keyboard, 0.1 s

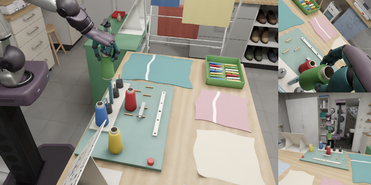R -129 466 810, 0 100 0, 100 0 4, 37, tips 15 21 124, 23 73 125, 6 73 125, -10 42 56, -22 42 51. Base. Camera 1637, 1 62 78, 100 -1 0

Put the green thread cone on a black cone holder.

> d3 f14 w16 x15
